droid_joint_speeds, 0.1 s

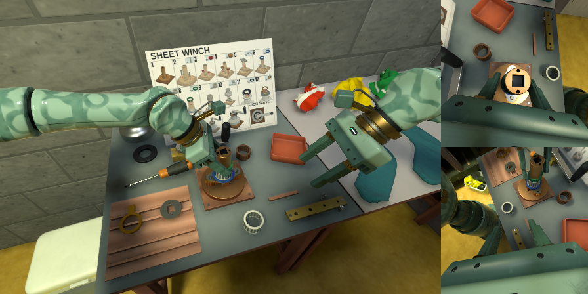R joints 103 55 -95 108 -82 75 -76, 467 -153 955, -10 57 -81, 99 17 -1, 58. L joints 98 35 -101 100 -98 51 -31, 528 36 883, 12 -56 -82, -98 -21 0, 58. Torso joints 260. Base. Head 6 46. Camera 180 8 1296, 70 7 -72, 10 -100 0

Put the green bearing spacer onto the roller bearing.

[-0.03, -0.01, -0.01, 0.02, -0.02, -0.04, 0.04, 0.42, 0.02, 0.02, 0.01, 0.00, 0.03, 0.03, -0.04, 0.43, 0.000, 0.000, 0.000, 0.00, 0.00, 0.00]
